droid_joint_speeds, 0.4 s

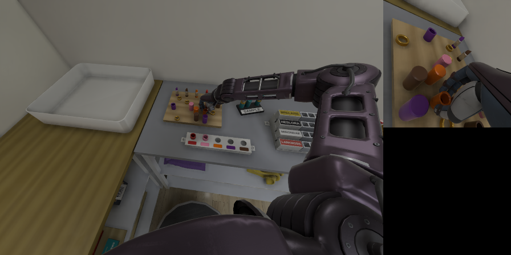R joints 97 53 -121 102 61 -33 44, 538 -194 43, 0 0 -100, 92 39 0, 17, tips 13 23 104, 20 53 105, 6 53 105, -8 34 53, -18 33 48. Torso joints 616. Head -14 54. Camera 122 -21 527, 56 -14 -81, -25 -97 0

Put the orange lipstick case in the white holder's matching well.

[0.29, 0.05, -0.09, 0.13, 0.23, -0.10, -0.11, 0.97, 0.000, 0.000, 0.000, 0.000, -0.003, -0.001, 0.000, 0.000, 0.000, 0.000, 0.000, -0.007, -0.001, 0.002, -0.008, -0.002, 0.00, 0.00]
